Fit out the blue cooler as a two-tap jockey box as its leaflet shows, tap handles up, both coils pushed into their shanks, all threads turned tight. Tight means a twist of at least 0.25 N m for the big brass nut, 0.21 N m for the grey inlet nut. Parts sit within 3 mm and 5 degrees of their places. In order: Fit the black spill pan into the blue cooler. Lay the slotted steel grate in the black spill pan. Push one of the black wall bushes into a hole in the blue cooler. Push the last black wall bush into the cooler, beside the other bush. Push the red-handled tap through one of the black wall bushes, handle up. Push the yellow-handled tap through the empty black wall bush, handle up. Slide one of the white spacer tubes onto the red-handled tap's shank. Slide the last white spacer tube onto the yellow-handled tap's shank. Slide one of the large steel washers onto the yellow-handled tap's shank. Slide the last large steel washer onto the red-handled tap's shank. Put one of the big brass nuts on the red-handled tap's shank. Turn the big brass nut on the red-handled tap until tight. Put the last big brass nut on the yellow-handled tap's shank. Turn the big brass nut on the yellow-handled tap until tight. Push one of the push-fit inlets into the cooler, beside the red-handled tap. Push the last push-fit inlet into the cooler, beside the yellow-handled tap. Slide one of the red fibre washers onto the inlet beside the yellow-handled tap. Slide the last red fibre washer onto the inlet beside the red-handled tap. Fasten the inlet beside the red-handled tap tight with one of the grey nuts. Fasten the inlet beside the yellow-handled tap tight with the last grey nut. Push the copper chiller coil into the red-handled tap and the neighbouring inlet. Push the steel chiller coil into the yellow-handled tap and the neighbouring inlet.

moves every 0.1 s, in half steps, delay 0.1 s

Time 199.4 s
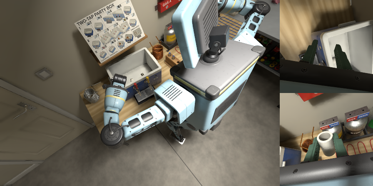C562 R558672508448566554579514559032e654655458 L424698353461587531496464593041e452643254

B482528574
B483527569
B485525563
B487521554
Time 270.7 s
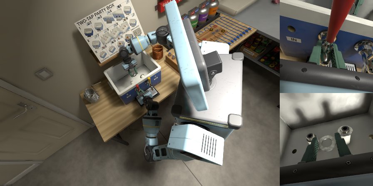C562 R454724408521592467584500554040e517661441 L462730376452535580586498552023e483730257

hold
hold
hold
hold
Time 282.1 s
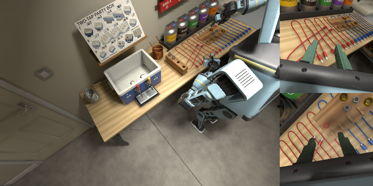C562 R647726529488585551599506513054e724656481 L610725440509535593600498491041e549734342

R546570591544492505500
R546568591542492504497
R545568589542494504500
R545568589544494505500
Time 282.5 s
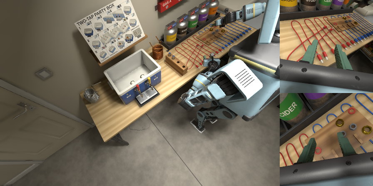C562 R655739547484568572598504519051e727666480 L610725440509535593600498491041e549734342

R545566589544494505500
R542566585541492506500
R535554569533494504500
R525538547525496503500
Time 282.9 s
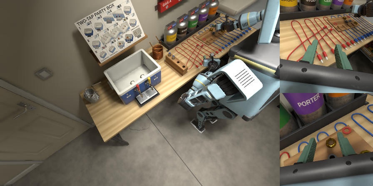C562 R664752564478545587597501524051e724680479 L610725440509535593600498491041e549734342

R513518524514498502500
hold
hold
hold
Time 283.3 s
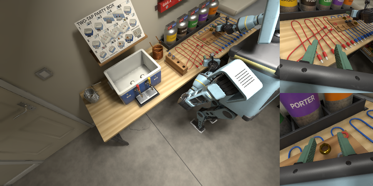C562 R666755567477539589597500525051e723684479 L610725440509535593600498491041e549734342

hold
hold
R481520507
R466540511500500500495
R469550514
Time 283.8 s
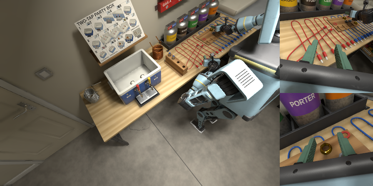C562 R663759568477539589597500525047e718687479 L610725440509535593600498491041e549734342

R486544520500500500497
R495536515
R498530508
R499518502
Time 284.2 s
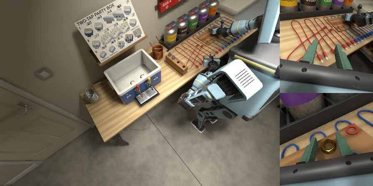C562 R661767572477539589597500525044e710694479 L610725440509535593600498491041e549734342

R500508500
hold
R500506500500500500460
R498506499502500501460
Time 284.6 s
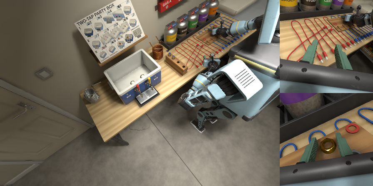C562 R661768572477540589597500525042e710694479 L610725440509535593600498491041e549734342

R498504499504500500460
R498504499503500499470
hold
hold
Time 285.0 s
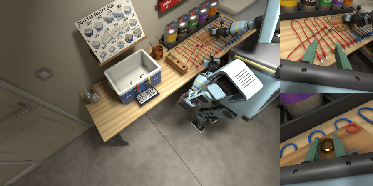C562 R661768572477540589597500525030e710694479 L610725440509535593600498491041e549734342

R498496499e501494503
R499482497e509484504
R502454496502500501500e527464508
R503426493497500503500e544442509
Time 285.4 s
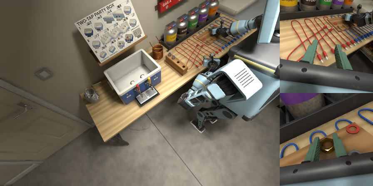C562 R661763571477539589597500525030e712690480 L610725440509535593600498491041e549734342

R505414469484500506500e566422506
R506404448474500508500e579406496
R507406431465500508500
R506406424462500511500
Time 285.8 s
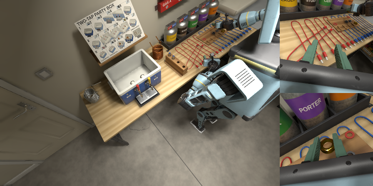C562 R662741559475555580597511523030e728672479 L610725440509535593600498491041e549734342

R508406420461500513500
R508404420462502511500
R506404419460500510500
R504404418459500512500
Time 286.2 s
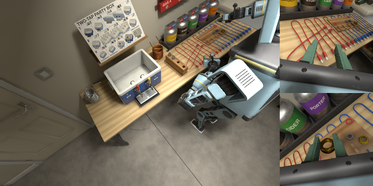C562 R663723544470570565596524518030e742659472 L610725440509535593600498491041e549734342

R503402420461500513500
R504402418462500511500
R504400418462500511500
R505402421462500511500
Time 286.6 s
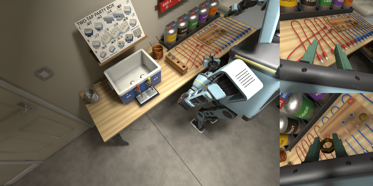C562 R664702527464582544593536509030e751656465 L610725440509535593600498491041e549734342

R503420435469500510500
R501442454477500507500
R500470476488500503500
hold
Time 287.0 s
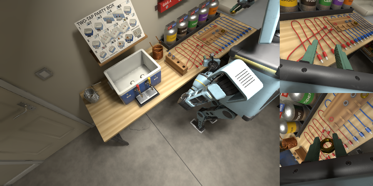C562 R665689517460586530591542503030e753654463 L610725440509535593600498491041e549734342

R500498500
hold
hold
hold
B500501501
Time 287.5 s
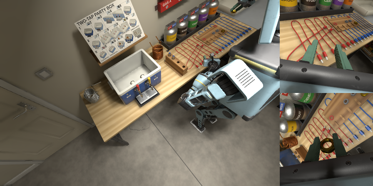C562 R665689517460586530591542503030e753654463 L610725440509535593600498491041e549734342

B502503504
B504507509
B506510514
R496500498498500499500 B508514519
